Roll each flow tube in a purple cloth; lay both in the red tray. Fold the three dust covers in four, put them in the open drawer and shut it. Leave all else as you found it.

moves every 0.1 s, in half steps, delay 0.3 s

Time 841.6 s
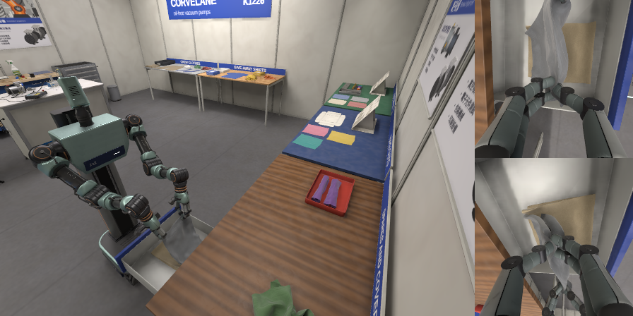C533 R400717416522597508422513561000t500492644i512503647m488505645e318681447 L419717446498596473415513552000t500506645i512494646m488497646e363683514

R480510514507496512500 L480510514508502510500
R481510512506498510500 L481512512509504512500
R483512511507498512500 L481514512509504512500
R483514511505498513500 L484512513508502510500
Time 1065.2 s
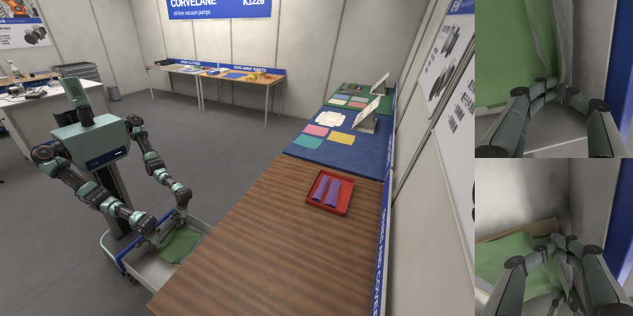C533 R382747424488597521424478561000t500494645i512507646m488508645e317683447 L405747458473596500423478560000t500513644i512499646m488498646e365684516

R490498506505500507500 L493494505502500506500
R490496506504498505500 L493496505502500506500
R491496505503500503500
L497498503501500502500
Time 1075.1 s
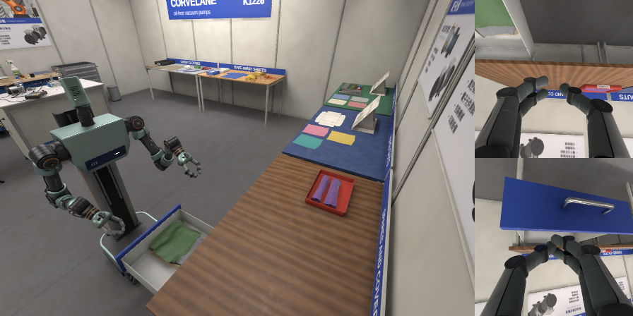C533 R343722426579557479525500597000t500495644i512504646m488504646e233712479 L432687500563564456557500582017t500518646i512484647m488483647e359709563

R498498501t500534485i500500505m500500505
Rt500524487m500495501
Rt500519487i500492499m500492500
Rt500512492i500489498m500487498
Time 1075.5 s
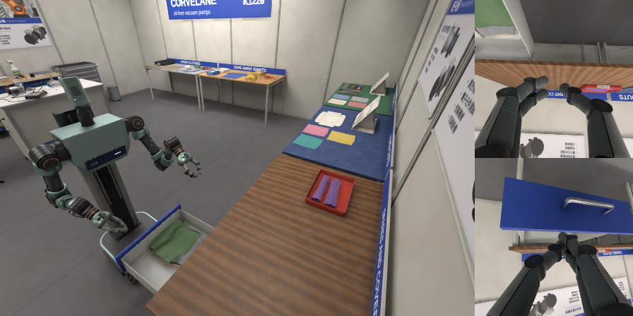C533 R343722426579557479525500597000t500515645i512517656m488517655e233712479 L432687500563564456557500582017t500518646i512484647m488483647e359709563

Rt500510491i500441464m500440464
Rt500500492i500431404m500431402
Rt500494488i500472370m500473368
Rt500495490i500512384m500514382
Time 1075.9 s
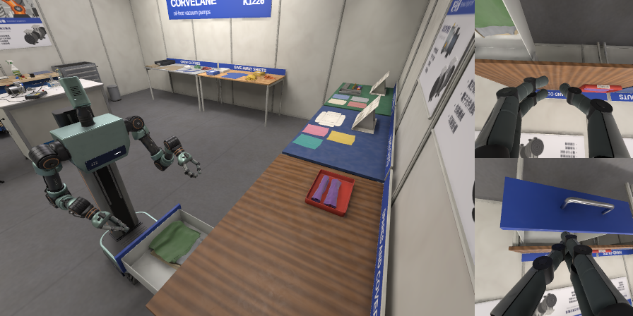C533 R343722426579557479525500597000t500516646i512518657m488518657e233712479 L432687500563564456557500582017t500518646i512484647m488483647e359709563

Rt500500491i500534421m500537420
Rt500500495i500533453
Rt500499495i500531457m500532456
Rt500496498m500532457
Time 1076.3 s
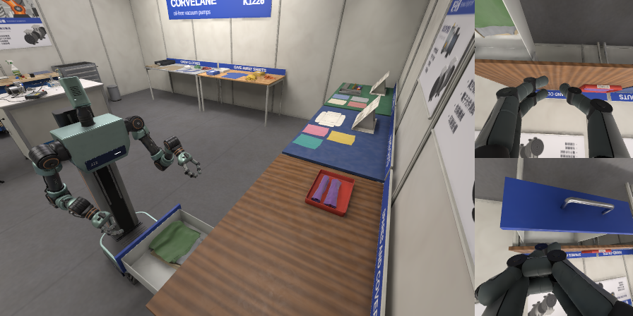C533 R343722426579557479525500597000t500502639i512464568m488464568e233712479 L432687500563564456557500582017t500518646i512484647m488483647e359709563

R498502501t500499498i500531460m500532459 L498502501
R498514501t500499499m500533459e501514504 L498512501e499514496
R498528501t500500498i500532461m500533460e501532504 L498528501e500532496
R498540501t500499497i500532462m500533460e501542502 L498542501e499542498
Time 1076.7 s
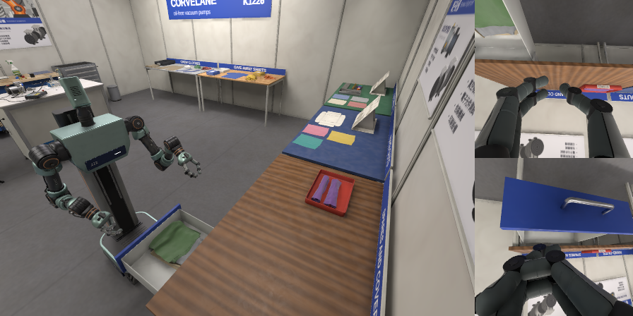C533 R343722426579557479525500597000t500501634i512465565m488465565e233712479 L432687500563564456557500582017t500518646i512484647m488483647e359709563

R500548500t500499499e500542504 L498550501e494544502
R498550501m500533461e500540504 L499548503e494544502
R498542501t500499500e501540502 L499540503e500542500
R498536501i500532463e500540500 L498538501e501540497
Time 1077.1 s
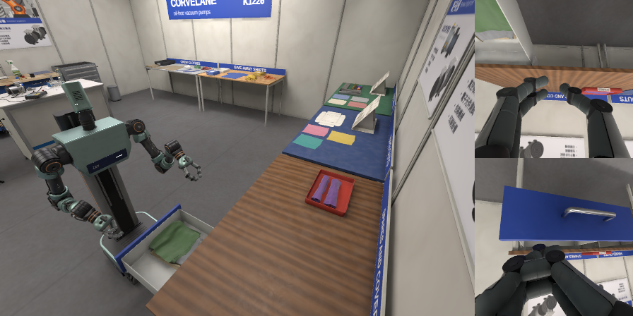C533 R343729426579557479526500597000t500501631i512465564m488466564e233717480 L432695500563564456557500582017t500518646i512484647m488483647e359715563

R498538501e500542500 L498538501e499542498
R498540501e500542500 L498540501e499542498
R498538501e502542499 L498538501e501540497
R500530500e504542499 L498532501e505538496
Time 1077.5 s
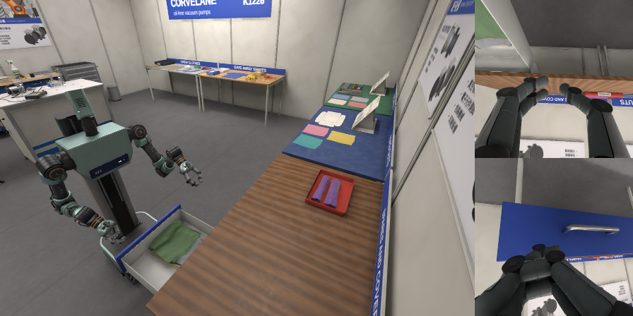C533 R343739426579557479526500597000t500501631i512465564m488466563e232726480 L432705500563564456557500582017t500518646i512484647m488483647e358724564

R500520500i500531463e505538496 L498520501e510532494
R498506501
Ri500531462
L499498503
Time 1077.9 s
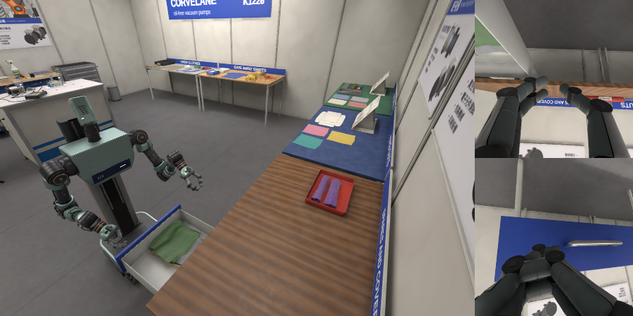C533 R343747426579557479526500597000t500501630i512465564m488466563e233736480 L432713500563564456557500582017t500518646i512484647m488483647e358733564

hold
hold
R508500493i500531463
R518500486
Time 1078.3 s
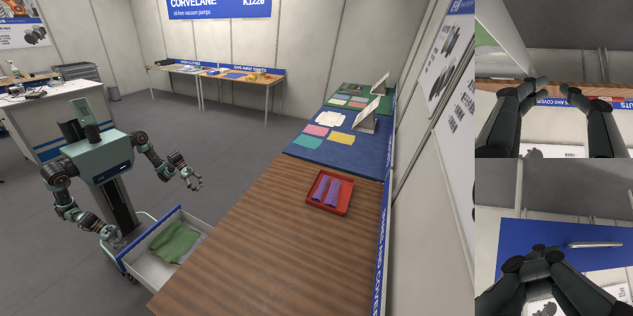C533 R343748426579557479525500597000t500501631i512466563m488466563e233738479 L432713500563564456557500582017t500518646i512484647m488483647e359735563

R522500485
R522498485
R522498485498502501500
R520498486i500532463
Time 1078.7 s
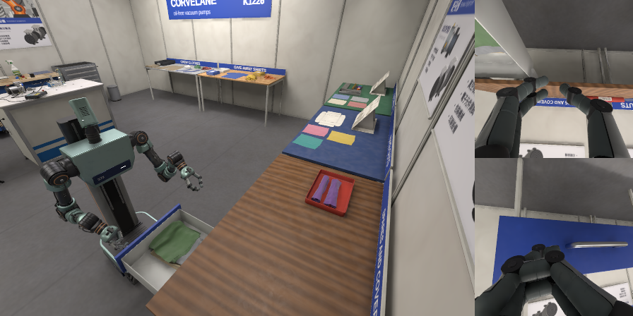C533 R346748424579557479525500597000t500501631i512466563m488466563e235739478 L432713500563564456557500582017t500518646i512484647m488483647e359735563

R515500490 L498498501
R512498491m500534463
R510500492
R510498492
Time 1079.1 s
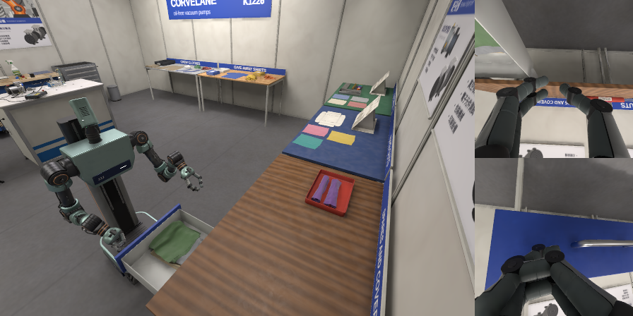C533 R351748421579557478526500596000t500501631i512465563m488466563e242740476 L432713500563564456557500582017t500518646i512484647m488483647e359735563

R509498495
R509498495
R510498494
R510498492
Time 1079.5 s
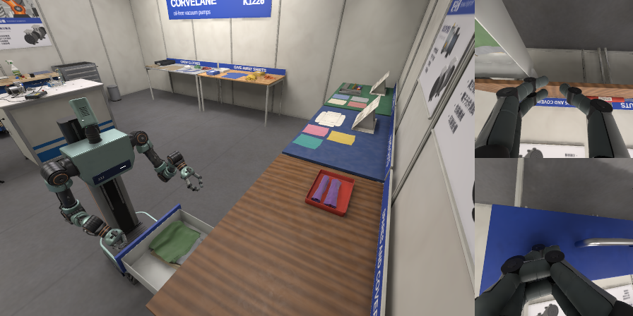C533 R353748419579557478526500596000t500501631i512465563m488466563e245741474 L432713500563564456557500582017t500518646i512484647m488483647e359735563

R515498490t500500501m500533463
R517498489t500500502i500532464
R521498488t500501503
R523498487t500501503
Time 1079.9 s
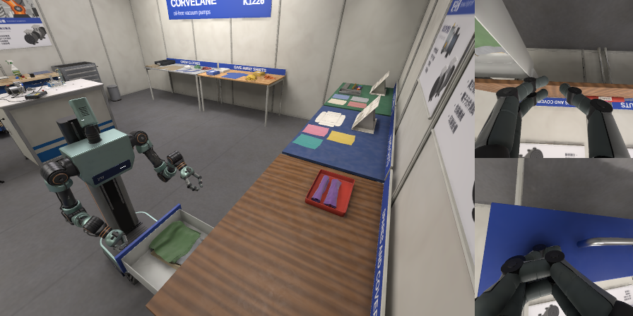C533 R355748418579558478527500596000t500502629i512466563m488466562e247741473 L432713500563564456557500582017t500518646i512484647m488483647e359735563

R525498486t500501503
R525498486t500502502
R523498487t500502502
R523498487t500503502
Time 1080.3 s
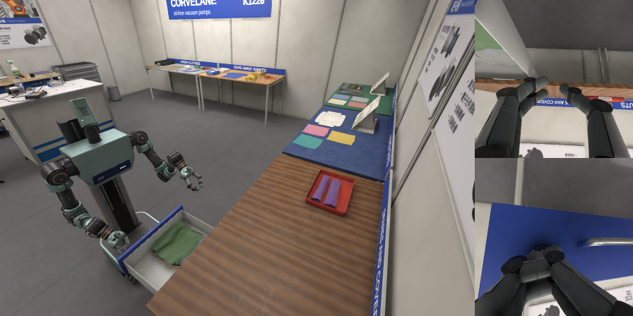C533 R358748416579557478527500596000t500502632i512467563m488467562e251742471 L432713500563564456557500582017t500518646i512484647m488483647e359735563

R516498492
Rt500504500
Rt500505500
Rt500506499
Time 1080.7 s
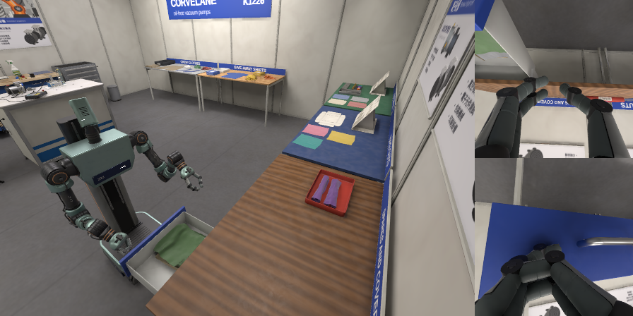C533 R362748413579557478527500596000t500502635i512467562m488467562e255742469 L432713500563564456557500582017t500518646i512484647m488483647e359735563

Rt500507499
Rt500508498
Rt500508497
R509500496t500506498m500528465
R514498492t500506498m500529466
R518498491t500506498
R520498490
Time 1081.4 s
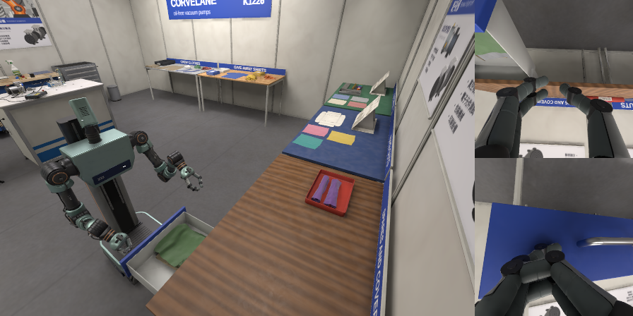C533 R363748413579557478527500596000t500503637i512468561m488468561e256742469 L432713500563564456557500582017t500518646i512484647m488483647e359735563

R518498491m500531465
R519498488
R528498483
R536498477m500528466
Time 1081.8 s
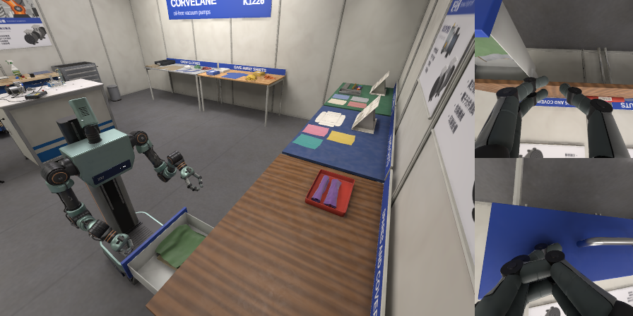C533 R365748411579557478527500596000t500503637i512468561m488468561e258742467 L432713500563564456557500582017t500518646i512484647m488483647e359735563

R538498477t500506498m500530464
R540498476m500531465
R540498476m500529466
R538498477t500506497m500530464
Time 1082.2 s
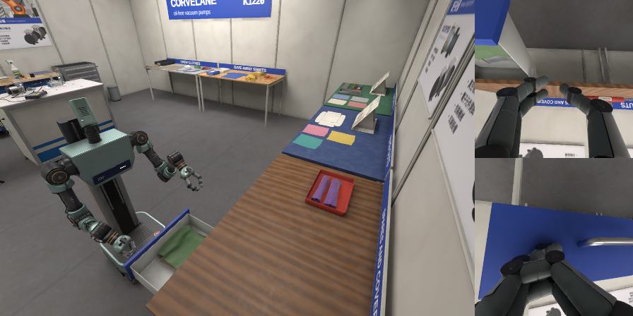C533 R370748408579557478527500596000t500504637i512468561m488468561e263742464 L432713500563564456557500582017t500518646i512484647m488483647e359735563

R540498476m500526464
R538498477m500529466
R538498477t500506498
R540498476
